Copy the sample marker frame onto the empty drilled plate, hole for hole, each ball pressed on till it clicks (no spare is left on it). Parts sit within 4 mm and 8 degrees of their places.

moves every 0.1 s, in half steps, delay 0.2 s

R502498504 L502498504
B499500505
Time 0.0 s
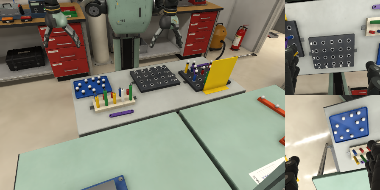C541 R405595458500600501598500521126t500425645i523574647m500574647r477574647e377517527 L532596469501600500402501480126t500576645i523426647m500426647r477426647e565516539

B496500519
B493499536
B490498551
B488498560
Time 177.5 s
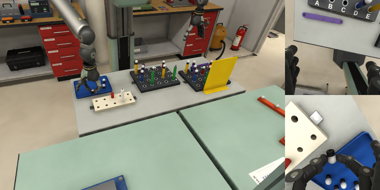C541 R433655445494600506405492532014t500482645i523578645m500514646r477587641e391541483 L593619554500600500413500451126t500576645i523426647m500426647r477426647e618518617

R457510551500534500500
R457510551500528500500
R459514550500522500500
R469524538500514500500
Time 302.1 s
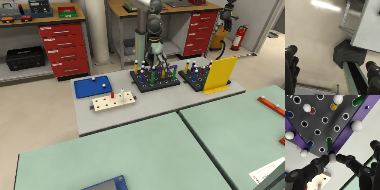C541 R521632473506600497588493453011t500486642i523578645m500514645r477583643e456537509 L654619588500600500414500449126t500576645i523426647m500426647r477426647e677518651

R494514501t500531482m500453465
R492502502t500531481m500452464
R493500503t500532481
R495500504
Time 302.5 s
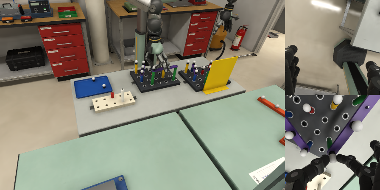C541 R521631473506600497588493453010t500486642i523577645m500514645r477582644e456537509 L654620588500600500414500449126t500576645i523426647m500426647r477426647e677518651

hold
hold
R497496503
R498490501t500531481m500454465
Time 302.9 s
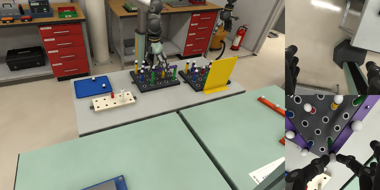C541 R520631473506600497588494453010t500486643i523578645m500514645r477582644e455537510 L654619588500600500414500449126t500576645i523426647m500426647r477426647e677518651

hold
R499494503m500455466
hold
hold
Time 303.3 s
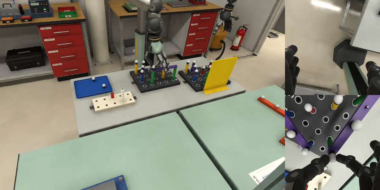C541 R520630473506600497588494453010t500486643i523578645m500514645r477582644e455536510 L654619588500600500414500449126t500576645i523426647m500426647r477426647e677518651

R499504503
R498508501e508498494
R498506501t500530482m500455467e509494496
Re507498497
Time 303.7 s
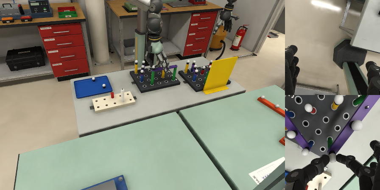C541 R520631473506600497588494453010t500486643i523578645m500514645r477582644e455536510 L654619588500600500414500449126t500576645i523426647m500426647r477426647e677518651

hold
hold
Rt500524488m500464478
R499500503t500509497m500486495
Rt500499500m500499500
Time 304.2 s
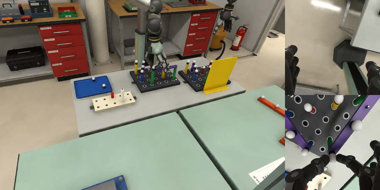C541 R520631473506600497588494452011t500485643i523578645m500514645r477582644e456536510 L654619588500600500414500449126t500576645i523426647m500426647r477426647e677518651

Rm500501500
Rt500499499
Rm500500499
Rt500497500i500502499m500502500r500501499
R499498503t500492501i500509495m500508501r500508495
R499496503t500488501i500514493m500511501r500512492
R499490503t500491502i500518490m500509501r500513491
R499480503t500495501m500504500r500513491
